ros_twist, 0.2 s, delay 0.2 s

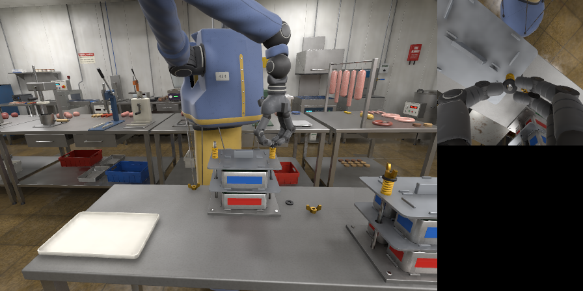R 572 8 237, -1 0 -100, -21 98 0, 17, tips 0 -22 159, 15 17 160, -15 17 160. Base. Camera 1241 -381 485, -92 25 -31, 27 96 -2

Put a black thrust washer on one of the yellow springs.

twist: {linear: {x: -0.001, y: 0.000, z: -0.026}, angular: {x: 0.00, y: 0.00, z: 0.00}}
gripper: {position: 0.002}
thumb: {thumb_x: 0.000, thumb_y: 0.000, thumb_z: 0.000}
index: {index_x: 0.000, index_y: 0.000, index_z: 0.000}
middle: {middle_x: 0.000, middle_y: 0.000, middle_z: 0.000}
cmd_vel: {linear: {x: 0.000, y: 0.000}, angular: {z: 0.00}}
